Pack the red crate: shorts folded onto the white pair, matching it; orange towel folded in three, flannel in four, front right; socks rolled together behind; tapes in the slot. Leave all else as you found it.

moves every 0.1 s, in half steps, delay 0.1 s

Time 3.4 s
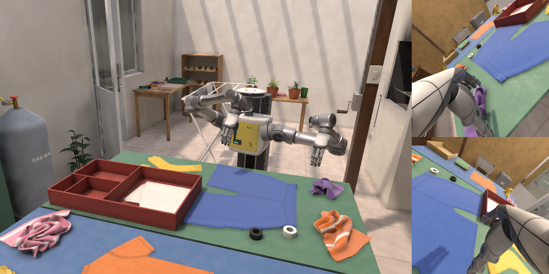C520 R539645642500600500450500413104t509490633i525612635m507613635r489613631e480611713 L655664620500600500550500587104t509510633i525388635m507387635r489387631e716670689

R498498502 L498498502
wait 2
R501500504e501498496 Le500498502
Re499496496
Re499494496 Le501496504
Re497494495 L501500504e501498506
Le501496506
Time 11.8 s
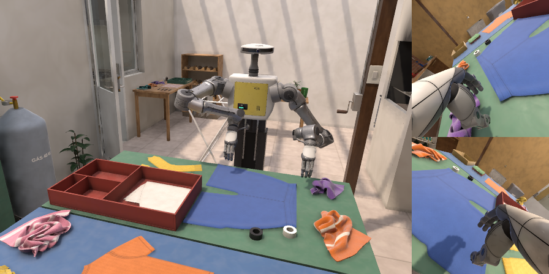C520 R539675651499600493471493405058t513515634i525590636m506588635r489588631e468594665 L633679607498600494529507596056t513485634i525413635m506412635r489413631e693663698

R470532549497500503500t501503500i500495500m500495500r500495500 L441514494498502500500t501496500i500505500m500505500r500505500
R472530543t501504501i500495500m500495500r500495500 L448514495t501496500i500505500m500505500r500505500
R475524538i500495500m500495500r500495500 L456510497496500501500i500505500m500505500r500505500
R482518530t501504500i500495500m500496500 L465508499t500497501m500504500
R488512521498500500500t500501500i500499500m500499500e497506503 L475504499t500497501
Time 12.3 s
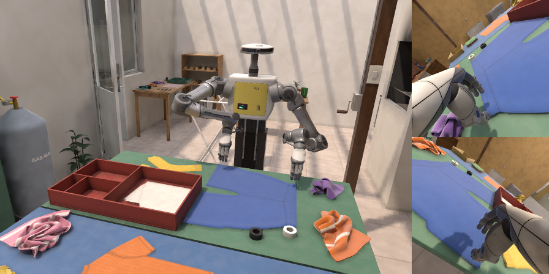C520 R532682661498600492471492405045t514520634i525582636m506580635r489580631e465600668 L620682606498600492529508595043t514480634i525421636m506420635r489420631e684668694

R492506512t501508498i500495499m500498499e500496498 L487500499t500496500i500503500
Rt500501500i500498500m500499500 L496500501t500499500i501500500
Rt500502500i500498500 Li500499500
Rt500506499i500496499m500497500 Li500499500
Rt500499500i500499500m501500500
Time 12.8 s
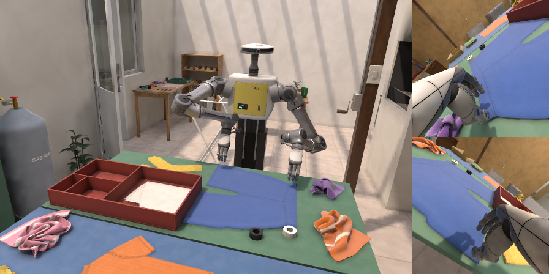C520 R532683662498600491471491405037t514525634i525578635m506578635r489580631e465600668 L619683605498600492529509595040t514478634i525421636m506421635r489421631e683669693

Ri500501500m500501500
hold
L501496504
R499498504
hold
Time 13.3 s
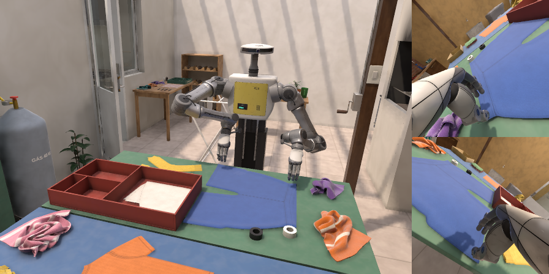C520 R531683662497600491471491405040t514523634i525579635m506579635r489580631e465600668 L619683606498600492529509595040t514478634i525421636m506421635r489421631e683669693

L498498502
hold
R500502502 L498500502
R502504502 L500504502
R502508502 L500508500
R502512502 L500512500
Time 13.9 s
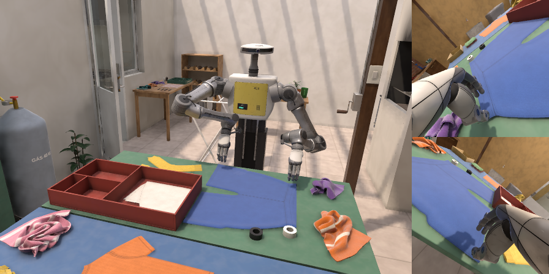C520 R532684662497600491471491405040t514523634i525579635m506579635r489580631e465601668 L619684605498600492529509595040t514478634i525421636m506421635r489421631e683669694

R504518501 L502516500500500502500
R506520501500502500500 L502520500
R506520501 L502520500
R504518501 L502518500
R504516501 L502514502
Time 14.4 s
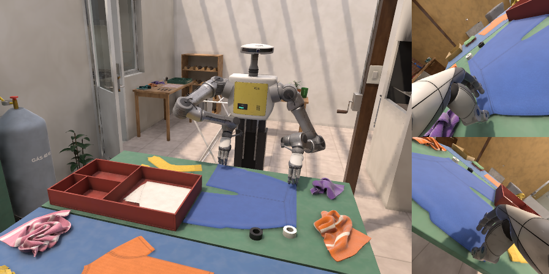C520 R533689662497600492470491405040t514523634i525579635m506579635r489580631e467606667 L619689605497600492529508595040t514478634i525421636m506421635r489421631e682670696

R502510502 L500510502
R500506502 L498506502
hold
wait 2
L500498500
R500500502 L500500500
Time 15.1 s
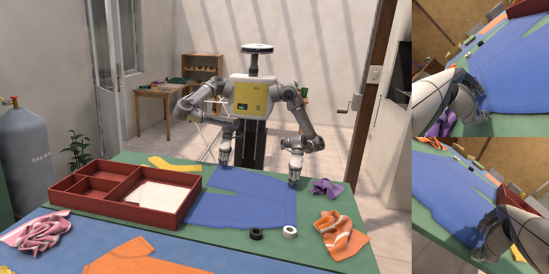C520 R534691662497600492470491405040t514523634i525579635m506579635r489580631e468607667 L619691605497600492529509595040t514478634i525421636m506421635r489421631e682670697

R500502502 L500502502
R498504502 L500504502
R498504502
L498502502
R500502502 L498502502
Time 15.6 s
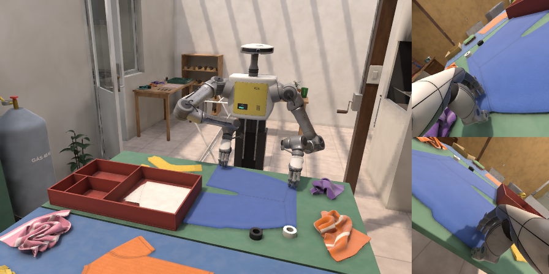C520 R534692662497600491470491405040t514523634i525579635m506579635r489580631e468608668 L620692605497600492529509595040t514478634i525421636m506421635r489421631e682670698

R500504502 L498502502
R498504502502500500500 L500502502
R498502502 L500502502
R500502502 L498502502
R500504502 L498502502
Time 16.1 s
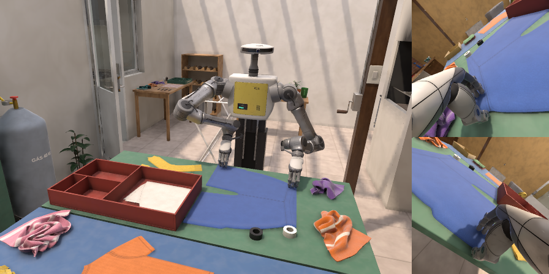C520 R534693662497600492470492405040t514523634i525579635m506579635r489580631e468608668 L620693605497600492529509595040t514478634i525421636m506421635r489421631e682671698

L500502502
R498502502 L500502502
R499502504 L500502502
R501504504 L498504502
R500504502 Lt500499500
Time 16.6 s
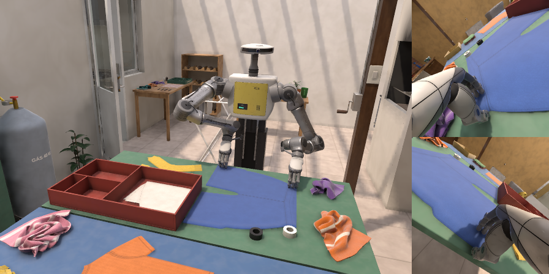C520 R534694662497600492470492405040t514523634i525579635m506579635r489580631e468609668 L620694605497600492529509595040t514478634i525421636m506421635r489421631e682671698

R500498502 L500498502
R500498500 L500498500
hold
L498498502
hold
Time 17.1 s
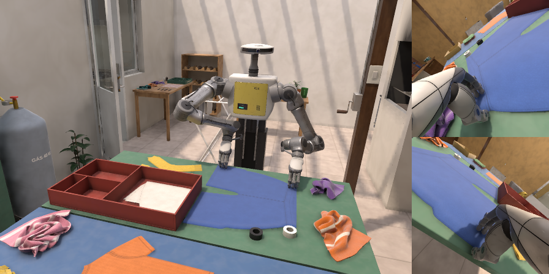C520 R534694662497600493470492405040t514522634i525579635m506579635r489580631e468609668 L620694605497600492529509595039t514477634i525421636m506421635r489421631e682671698

hold
R498500502 Lt500501500
L498500502
L498502502t500501499
R498502502 L498504500
hold
Rt500500501
Lt500500501
Lt500501501i500501500r500501500
Lt500496500i500503500m500501500r500504500
L500504502t500494499i500505499m500502499r500506500
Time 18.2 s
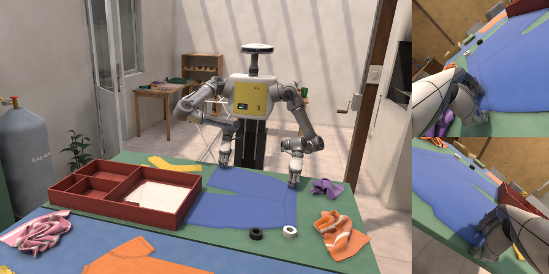C520 R534694662498600493470492405039t514524634i525579635m506579635r489580631e468609668 L620694604497600492529508595039t514478634i525423636m506421635r489422631e682671698

Rt500499500 Lt500495499i500503499r500505500
Lt500497500m500502500r500504500
hold
Rt500501500m500499500r500499500
Rm501500500r500497500 Lt500494499i500503500m500502500
Rt501507499i500497500m500498500 L498502502t500490498i499505499m500503499
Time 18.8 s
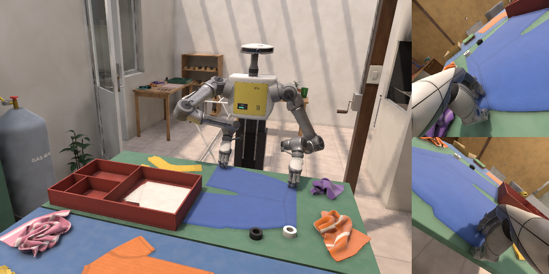C520 R534694662498600493470492405039t514523634i525579635m506578635r489578631e468609668 L620694605497600492529508595033t515474634i525426635m506424635r489428631e682671698

Rt501514497i499493499m500497499 Lt500491499r500501500
Rt502518496i499491499m500495499 Lt500496500i500502500m500502500r500502500
Rt499496501i500501501m500499501 Lt499501501r500502500
R500498502t498492502i501503501m500501501r500499500 Lt499500500m500502500r500502500
R500500502t498492502i501502500r500497500 Lt499500500i500501500r500503500
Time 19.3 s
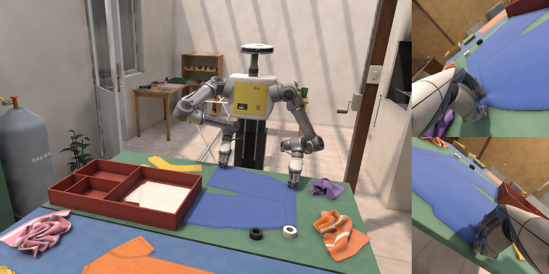C520 R534694662497600493470492405027t516532633i524575635m507576635r489576631e468609668 L620695604497600492529509595022t516467633i524430634m506427635r489431631e682671698

Rt500502500i500497499m500499499r500494500 Lt499501500m500502500
Rt500508499i500494499m500497499 L500502500t499503501i500500501
Rt500509498
Rt500505499r500498500
Rt499500500m500499500r500498500 L500502502r500501500
